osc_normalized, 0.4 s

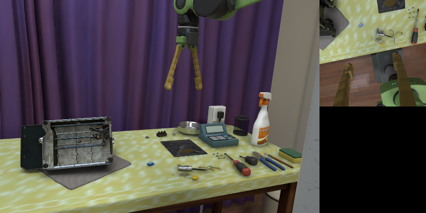R 513 170 336, 0 0 -100, 0 -100 0, 96. Camera -254 566 461, 90 -37 -22, -37 -93 6

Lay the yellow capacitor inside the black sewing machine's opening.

[-0.021, -0.019, -0.091, -0.035, -0.024, -0.069, -0.17]
